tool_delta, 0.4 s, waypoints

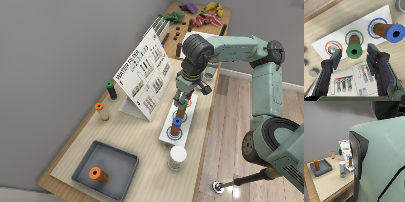R 125 501 367, 0 100 0, -73 0 -68, 56. Base. Camera 685, -2 81 59, 100 2 0

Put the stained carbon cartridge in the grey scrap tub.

R499499533 B500500500
